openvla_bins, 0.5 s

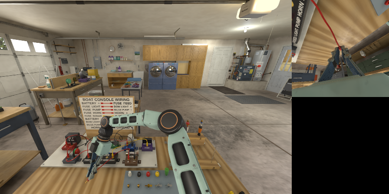R -288 403 547, -31 95 -8, 80 21 -57, 10. Base. Camera 681, 0 -94 -34

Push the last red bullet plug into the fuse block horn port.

131 99 130 182 108 84 0 128 128 128
